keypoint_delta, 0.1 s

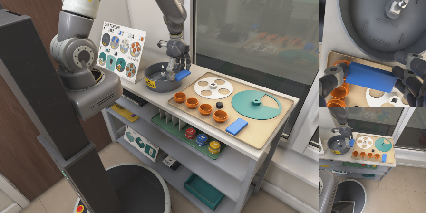R 45 532 931, 1 100 1, 51 -1 86, 82, tips 0 -58 176, 30 47 178, 0 48 178, -30 57 178. Base. Camera 649, -6 63 78, 100 9 0

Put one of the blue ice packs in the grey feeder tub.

R467498538508500513494500486t500504500i500500500m500500500r500491500 B500500500
